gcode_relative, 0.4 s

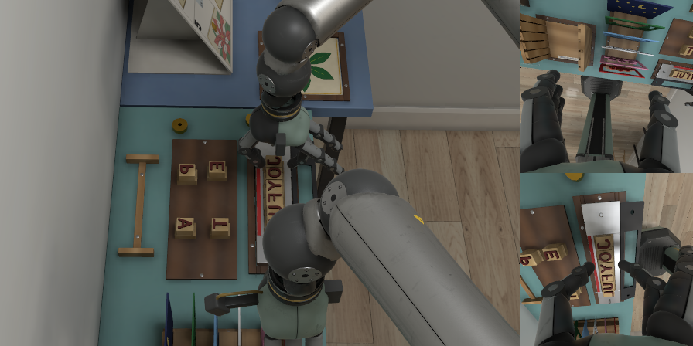R 444 -404 68, -2 -1 -100, -100 8 2, 34, tips 0 -27 145, 23 100 131, 0 25 147, -23 100 132. L 484 -28 251, 0 0 -100, 0 -100 0, 126, tips 0 76 145, 23 -74 147, 0 -74 147, -23 -74 147. Base. Camera 597 361 1214, -9 -54 -84, -99 9 5

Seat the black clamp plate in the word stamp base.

T1 G91 G1 X0.5 Y0.0 Z2.9 A0.0 B0.0 C0.0 S34.3
T1 M100 (ring) 0.0 0.9 -1.0
